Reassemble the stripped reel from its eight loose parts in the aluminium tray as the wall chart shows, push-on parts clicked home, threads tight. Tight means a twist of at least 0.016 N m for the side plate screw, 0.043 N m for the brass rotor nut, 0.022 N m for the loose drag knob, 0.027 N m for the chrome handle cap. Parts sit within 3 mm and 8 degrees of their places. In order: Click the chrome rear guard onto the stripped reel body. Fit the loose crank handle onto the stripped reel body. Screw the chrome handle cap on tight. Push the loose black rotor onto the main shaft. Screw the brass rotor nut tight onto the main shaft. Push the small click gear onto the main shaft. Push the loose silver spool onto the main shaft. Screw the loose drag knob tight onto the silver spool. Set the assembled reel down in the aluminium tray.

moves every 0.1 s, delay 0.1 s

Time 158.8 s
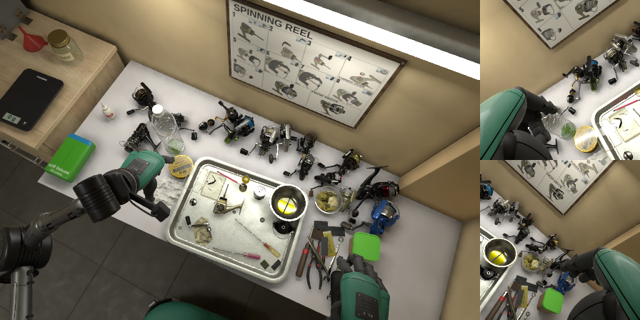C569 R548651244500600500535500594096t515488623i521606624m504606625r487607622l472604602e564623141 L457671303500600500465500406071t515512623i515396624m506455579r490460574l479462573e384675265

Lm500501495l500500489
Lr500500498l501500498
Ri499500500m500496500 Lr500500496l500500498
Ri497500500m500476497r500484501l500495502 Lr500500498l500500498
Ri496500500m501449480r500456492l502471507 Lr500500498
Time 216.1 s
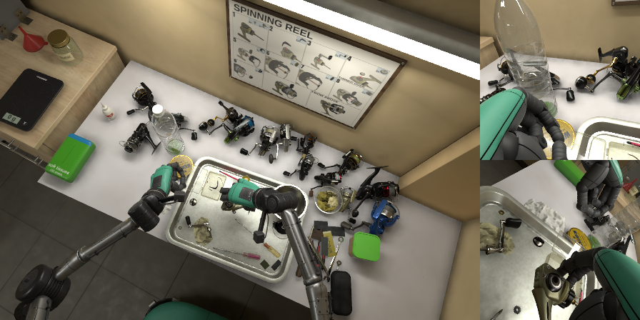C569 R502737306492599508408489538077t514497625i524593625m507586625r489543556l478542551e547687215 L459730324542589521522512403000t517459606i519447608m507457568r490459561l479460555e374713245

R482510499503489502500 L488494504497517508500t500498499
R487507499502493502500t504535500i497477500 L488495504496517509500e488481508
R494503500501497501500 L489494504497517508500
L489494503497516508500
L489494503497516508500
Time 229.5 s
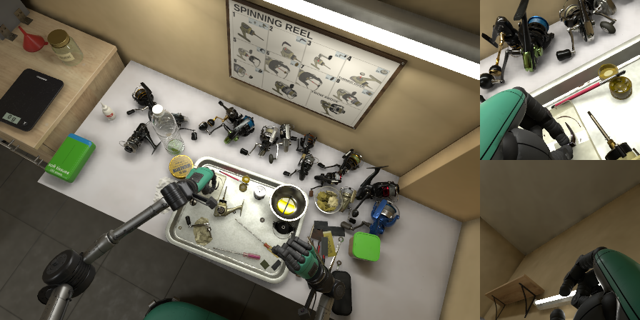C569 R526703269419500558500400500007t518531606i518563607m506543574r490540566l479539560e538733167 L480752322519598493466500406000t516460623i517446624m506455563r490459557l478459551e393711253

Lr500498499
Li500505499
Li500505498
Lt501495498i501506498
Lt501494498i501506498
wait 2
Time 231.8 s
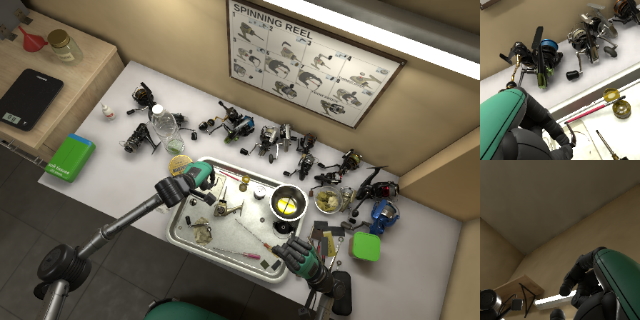C569 R526703269419500558500400500007t518531606i518563607m506543574r490540566l479539560e538733167 L481733319519598493465500406000t516459623i517447624m506455563r490457556l478458551e392706256

R489500507e488504509 L505470475504507502500
R479500514e482506515 L506470471504507502500
R473501519 L505470469504507502500
R472502520 L505470469503507502500
R472502519e491499513 L506469469503507502500
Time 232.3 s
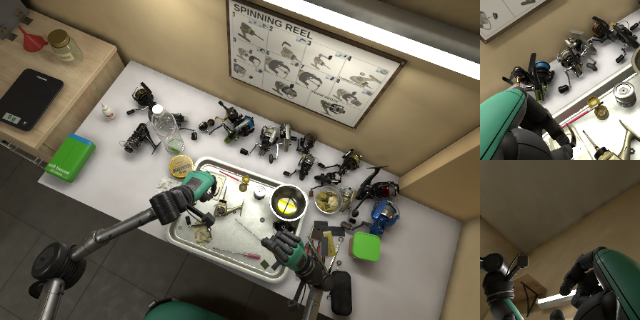C569 R517704276419500558500400500008t518530606i518564608m506543574r490540566l479539560e532735173 L483718305515599499455506411000t516459623i517447624m506455563r490457556l478458551e390704258

R472501518e494498512 L507469469503508502500
R473501518 L506469468504508502500
R473502519 L505472470503507502500
R472502519 L503482481502504501500
R474501518 L502492493
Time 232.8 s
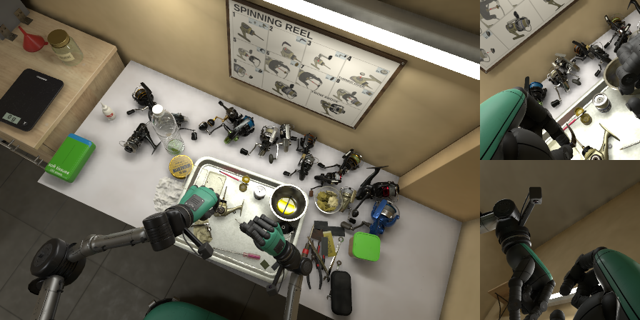C569 R503705286419499558501400500008t518530606i518564608m506543574r490540566l479539560e526734181 L486705291512599503445510417000t516459623i517447624m506455563r490457556l478458551e392700260

R483501511
R494500504500500499500
hold
hold
hold
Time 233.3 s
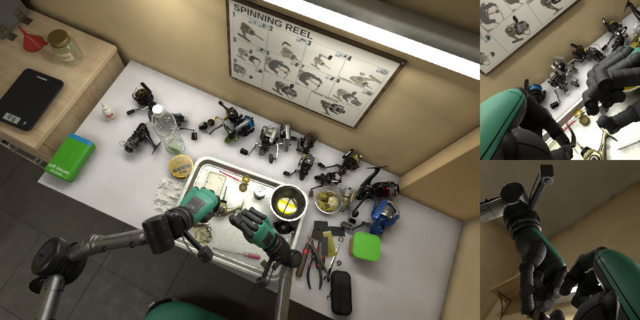C569 R499705288419500558500400500008t518530606i518564608m506543574r490540566l479539560e524734183 L486704291512599503444509417000t516459623i517447624m506455563r490457556l478458551e392700260

R494504504502501499500
R489507508504501497500
R488506509
R491502507
R493500505
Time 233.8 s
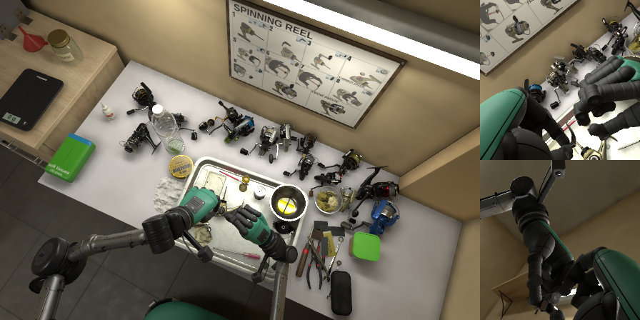C569 R495708292419500559497400496008t518530606i518564608m506543574r490540566l479539560e522733186 L486705291512599503445509417000t516459623i517447624m506455563r490457556l478458551e392700260

R493499504
R495499503
hold
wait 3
R499500500
R498500501
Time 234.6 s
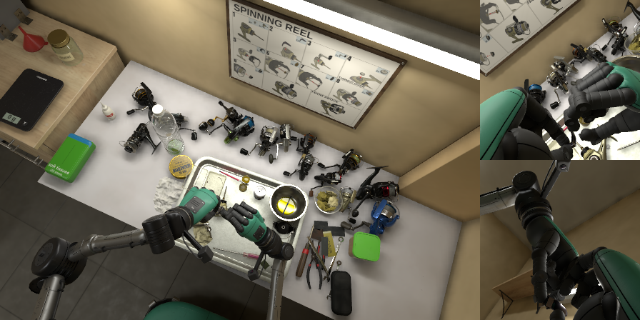C569 R493707293419500559497400497008t518530606i518564608m506543574r490540566l479539560e521732188 L486705291512599503444509417000t516459623i517447624m506455563r490457556l478458551e392700260

R497500502
R497500502
hold
hold
hold
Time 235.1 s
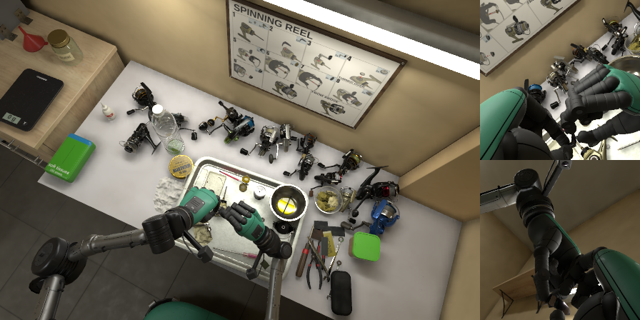C569 R492708294419500559497400497008t518530606i518564608m506543574r490540566l479539560e520732188 L486705291512599503445509417000t516459623i517447624m506455563r490457556l478458551e392700260

Rt500504500i500495500
hold
Rt500504500
Ri501495500
Rt500502500i501495500
Ri501495500
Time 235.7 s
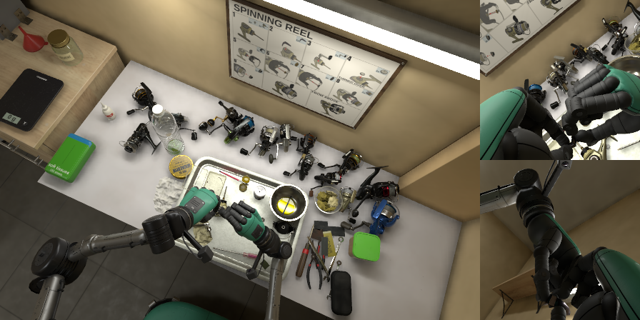C569 R492708294419500559497400497001t518535606i519558608m506543574r490540566l479539560e520732188 L486705291512599503445509417000t516459623i517447624m506455563r490457556l478458551e392700260

Rt500498500i500499500
Rt500501498i500498498m500500499r500500499l500500499
Rt500504497i500496497m500500497r500500497l501500497
Rt500504498
Ri501495498m500500497r500500497l501501497 Lt501495498i501507497
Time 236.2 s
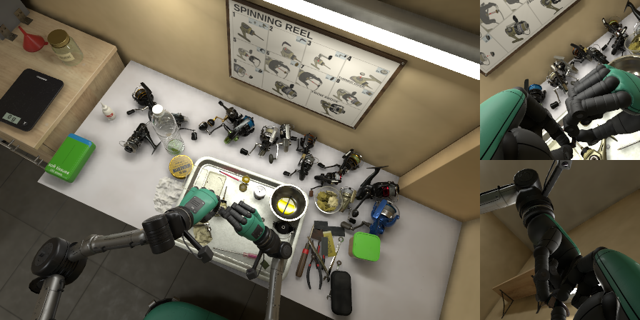C569 R492708294419500559497400497000t518534606i519556608m506544572r490540564l479539558e520732188 L486705291512599503445509417000t516459623i517447624m506455563r490457556l478458551e392700260

Rt500504498m500500497r500500497l501500497
Rm500500497
Rm500500497r500500497l500500498
hold
Rm500500497r500501497l500500498
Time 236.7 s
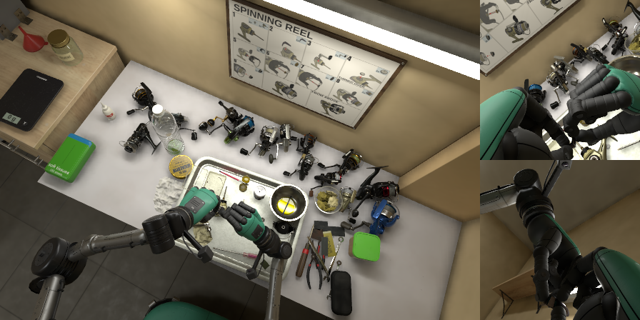C569 R492708294419500559497400497000t518534606i519556608m506544567r490540559l479539554e520732188 L486705291512599503445509417000t516460623i517447624m506455563r490457556l478458551e392700260

hold
Rm500500497r500501498l500501498
hold
hold
Rm500501499r499501499l500501499
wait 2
Rt500502499i500498499
Rt500500499i500499500m500499500r501500500l500499500
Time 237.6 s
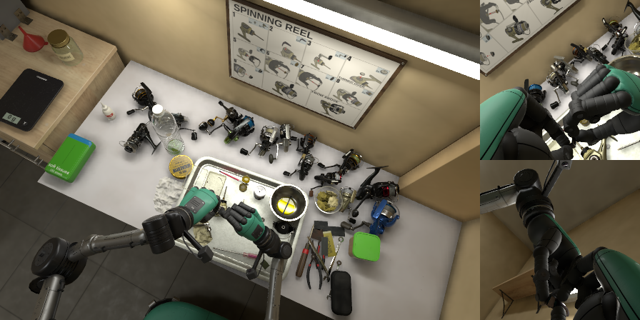C569 R492708294419500559497400497001t518534606i519556608m506545563r490542556l478541551e520732188 L486705291512599503445509417000t516460623i517447624m506455563r490457556l478458551e392700260

Rt500499500i500501500
Rt500497500i500503500
Rt500496501i500503500
Rt500496500i500503500
Rt500499500
